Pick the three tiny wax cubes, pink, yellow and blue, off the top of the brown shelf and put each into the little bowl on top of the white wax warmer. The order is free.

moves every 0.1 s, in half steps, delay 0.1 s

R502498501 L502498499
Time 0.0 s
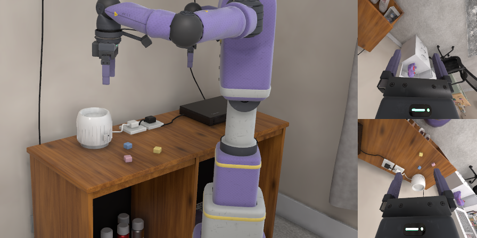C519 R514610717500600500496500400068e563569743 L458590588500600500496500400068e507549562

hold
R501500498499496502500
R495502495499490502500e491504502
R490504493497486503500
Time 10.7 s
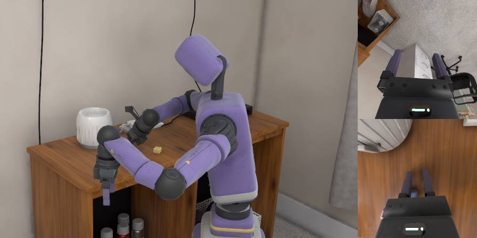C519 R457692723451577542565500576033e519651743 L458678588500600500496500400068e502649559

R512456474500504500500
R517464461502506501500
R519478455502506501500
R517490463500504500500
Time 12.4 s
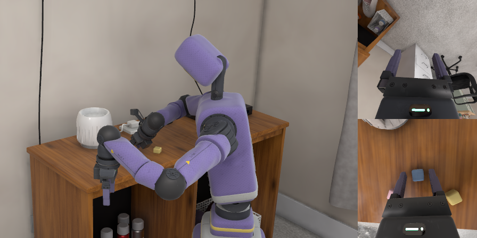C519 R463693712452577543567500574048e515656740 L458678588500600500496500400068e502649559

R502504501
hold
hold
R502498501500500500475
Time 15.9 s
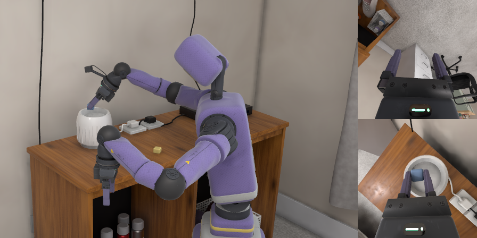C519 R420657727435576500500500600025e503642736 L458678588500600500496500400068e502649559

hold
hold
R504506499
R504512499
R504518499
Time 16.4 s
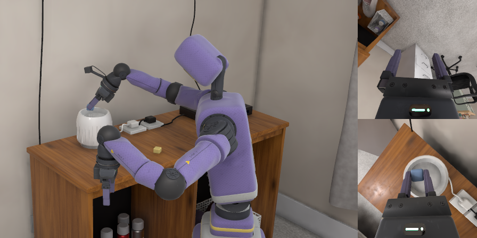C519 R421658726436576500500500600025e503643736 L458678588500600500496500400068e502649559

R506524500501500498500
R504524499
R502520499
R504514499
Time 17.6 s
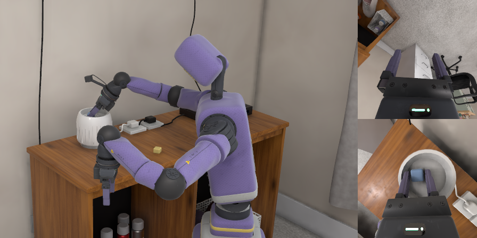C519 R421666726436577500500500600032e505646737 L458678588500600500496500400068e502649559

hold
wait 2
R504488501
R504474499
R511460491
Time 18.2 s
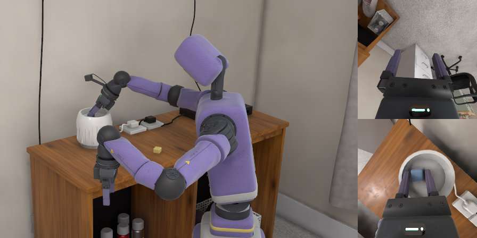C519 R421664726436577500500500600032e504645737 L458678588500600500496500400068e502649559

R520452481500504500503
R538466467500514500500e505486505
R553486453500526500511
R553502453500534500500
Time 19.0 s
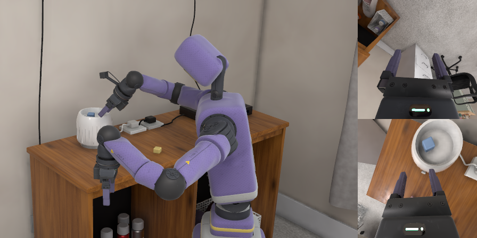C519 R438659712440576524538500592048e504644737 L458678588500600500496500400068e502649559

R534520474501536498500
R534520474501536498500e473500478
R534520474500538500500e473490478
R534522476500538500500e472488475
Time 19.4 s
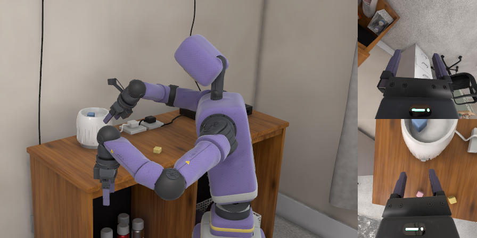C519 R445664706449576540562500578048e499644732 L458678588500600500496500400068e502649559

R534526474499536498500e472478475
R534528474499536498500e472462473
R534530474500536500500e473460471
R537538473500536500500e471470463
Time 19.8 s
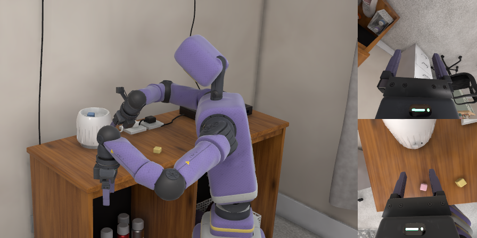C519 R452670700462576552581501558048e493637727 L458678588500600500496500400068e502650559

R539544474501534498500e472484461
R534548474498526499500e476494462
R527550479498518499500e481500472
R518540487498510499500e487502480
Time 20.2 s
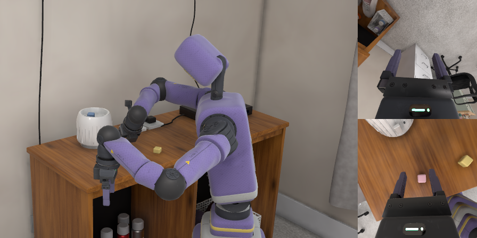C519 R459681695474576559592501540048e488634719 L458678588500600500496500400068e502649559

R512526493e493502488
hold
R504502501
hold
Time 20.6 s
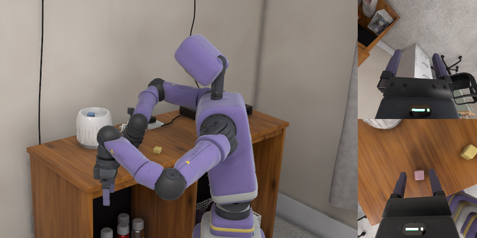C519 R460685694475576559592501539048e487634718 L458678588500600500496500400068e502649559

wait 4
R501498502
hold
hold
hold
R502506501
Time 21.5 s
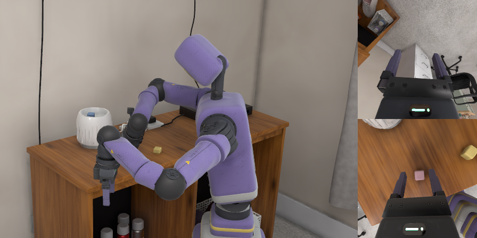C519 R460685694475577559592500539048e487634718 L458678588500600500496500400068e502649559

R504516501500502500500e496500493
R504524501501502498500e493496488
R504530501501502498500e492500485
R504530501e493502488
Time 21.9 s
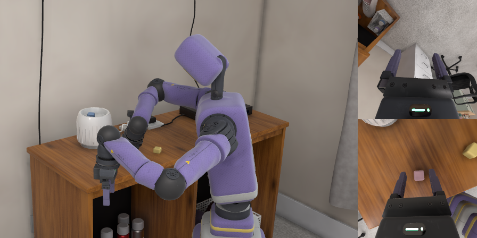C519 R460689694476576560593499538048e486634716 L458678588500600500496500400068e502649559

R504524501e496502493
R504514501
R502508501
R501504502
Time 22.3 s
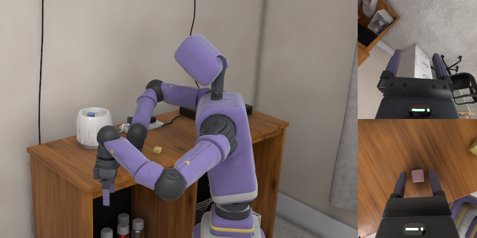C519 R460694694476576560593499537048e486635715 L458678588500600500496500400068e502649559

hold
hold
R504500501500500500474
hold
R502498501
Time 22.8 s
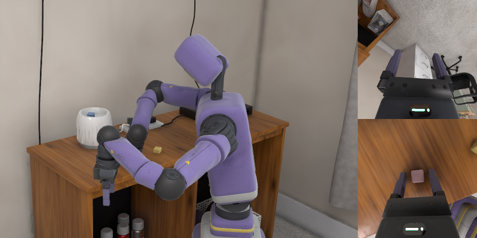C519 R460694694476576560593499537048e486635715 L458678588500600500496500400068e502649559

hold
hold
hold
hold
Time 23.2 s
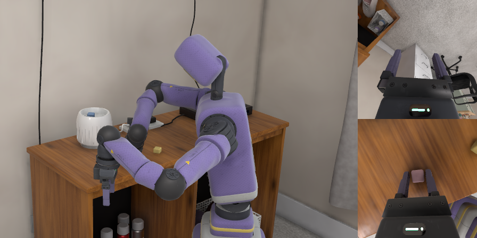C519 R460694694476576560593499537025e486635715 L458678588500600500496500400068e502649559

hold
hold
R502500501499500502495
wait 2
R501486502
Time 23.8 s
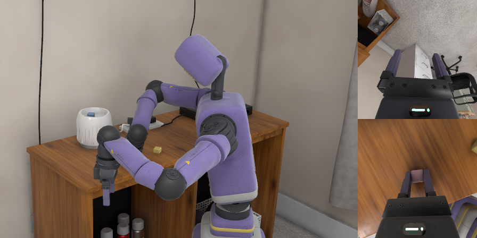C519 R460694694476576560593500538025e486635715 L458678588500600500496500400068e502649559

R501466504
R495440509500498500500e507450504
R489422516500496500500e514436510
R478412527500494500500
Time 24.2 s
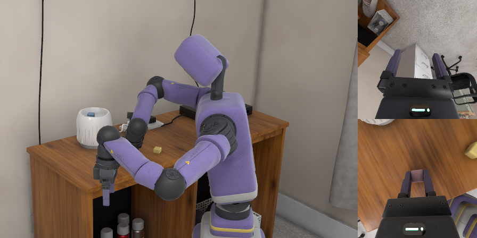C519 R459684695475577559592500539025e488626717 L458678588500600500496500400068e502649559

R468414539500490500500
R457420550500486500500
R448430558502484501500 L502498501
R442442565501482502500
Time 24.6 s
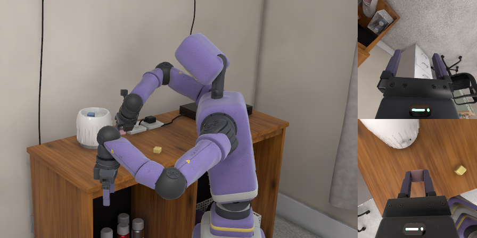C519 R451666704471577556588499547025e495618725 L458678588500600500496500400068e503649559

R439450570501482502500
R435460573501482502500
R433472574501482502500
R433484574501486502500
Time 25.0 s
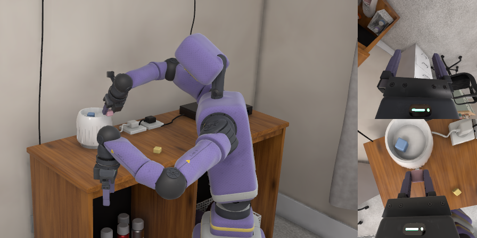C519 R436657719463577552581500558025e499618729 L458678588500600500496500400068e503649559

R438496572501490502500
R449504560501492502500
R462508547501494502500
R474508532
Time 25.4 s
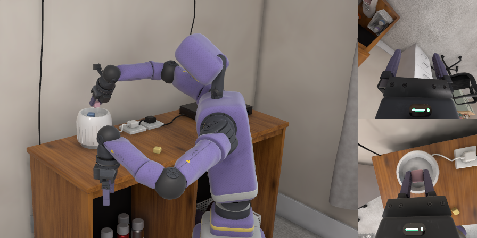C519 R423656734460577549577500564025e496621727 L458678588500600500496500400068e503649559

R486506519
R495504509
hold
R502500499
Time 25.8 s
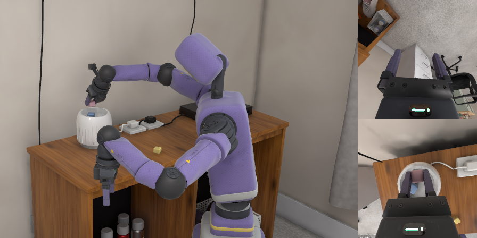C519 R419658738459577549577500564025e495622726 L458678588500600500496500400068e503649559

hold
R504500499
R504506499
R504512499
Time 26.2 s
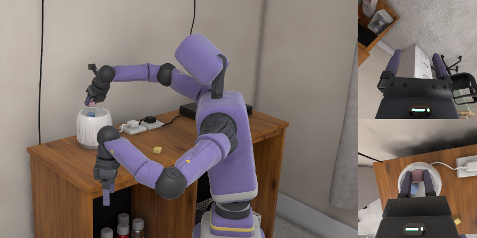C519 R419658737459577549577500564025e495622726 L458678588500600500496500400068e503649559

R502518499
R503522497
R505522497
R504520499
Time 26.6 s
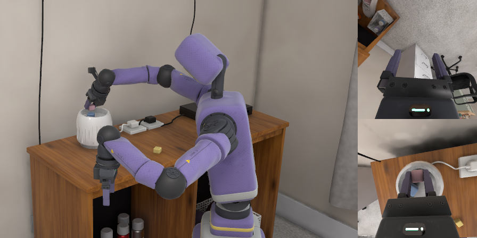C519 R419662737459577549577500564025e495624726 L458678588500600500496500400068e503649559

R504516501
R504510499
R504506499
R504504499500500500510
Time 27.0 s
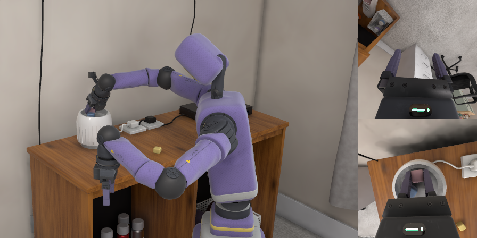C519 R419666737459577549577500564025e494625727 L458678588500600500496500400068e503649559

R504502499500500500507
hold
hold
hold
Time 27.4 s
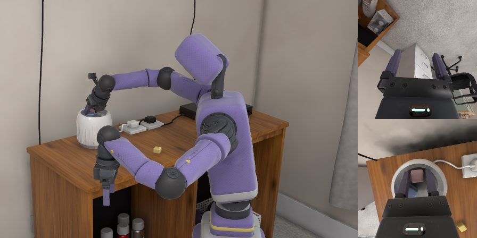C519 R419666737459577549577500564032e494626727 L458678588500600500496500400068e503649559

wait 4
R504498499
hold
hold
R504490499
R504478499
R511462497
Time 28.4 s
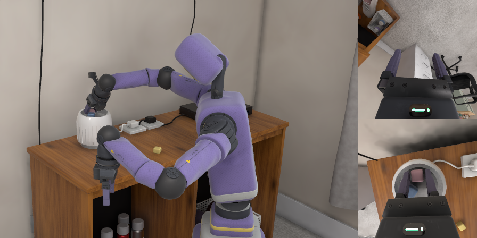C519 R420664737459577549577500564032e495625727 L458678588500600500496500400068e503649559

R523454492500500500503
R552464486500508500500
R577480478500518500514
R588494475500526500500e526486518
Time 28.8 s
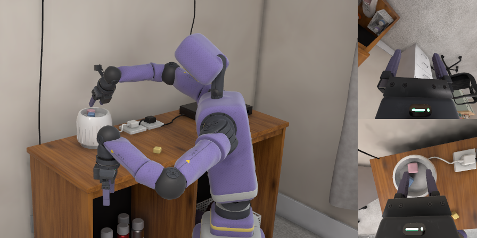C519 R430657734461576552580500559046e500621732 L458678588500600500496500400068e503649559

R586506477501532498500
R578512481501536498500
R572516481501536498500
R566518481499536498500
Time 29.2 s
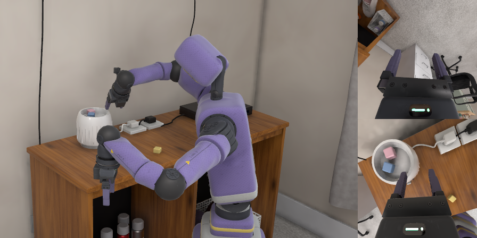C519 R447659729475576560593500538046e504620734 L458678588500600500496500400068e502649559

R563518485499536498500
R561520484501536498500e492494491
R561522484500536500500e493488490
R561524482500536500500e493488490
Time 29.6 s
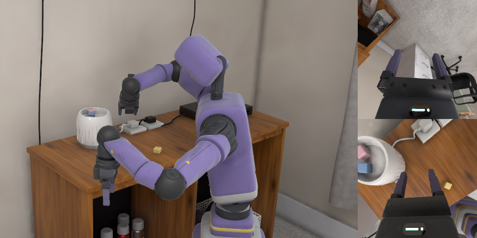C519 R460663725492576564599501512046e504619734 L458678588500600500496500400068e502649559

R563526483499536498500e490498491
R564530481499536498500e491506495
R566538479498536499500
R568546480500534500500
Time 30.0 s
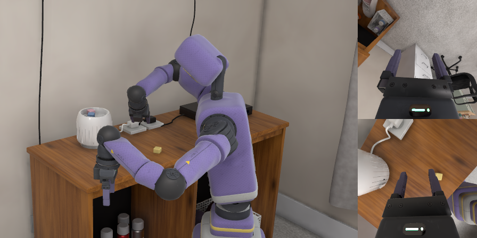C519 R474670721509576564599501486046e503620733 L458678588500600500496500400068e502649559

R566552481501530498500
R554552484499520498500
R541546487498512499500
R525534493
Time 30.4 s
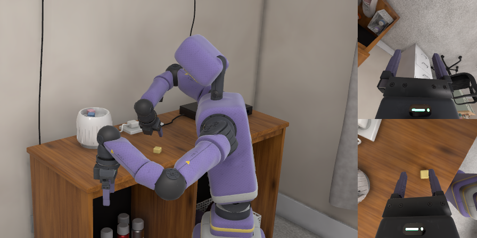C519 R485681717519576562595500470046e502625734 L458678588500600500496500400068e502649559

R514522496
R507510498
hold
hold
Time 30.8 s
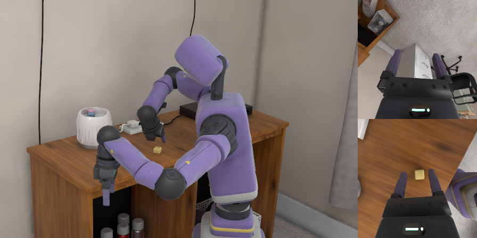C519 R486684717520576561595500470046e501627734 L458678588500600500496500400068e502649559

hold
R502500501
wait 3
R502506501
R504514501
R504524501
